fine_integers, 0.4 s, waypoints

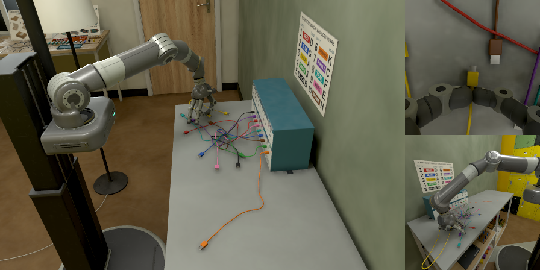R 544 487 22, 15 -21 -97, -76 -65 2, 0, tips 0 -12 158, 30 103 173, 0 9 161, -30 104 172. Base. Camera 510 -1015 893, 0 83 -55, 100 -4 -5
54390,48703,2210,27254,-12475,3393,0,0,-1161,15815,3034,10288,17318,0,851,16087,-3034,10403,17168,0,0,0

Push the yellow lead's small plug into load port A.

55007,48487,6240,27443,-11600,3983,0,0,-464,15387,3034,10046,17427,0,-351,15364,-3034,9603,17568,0,1,-2
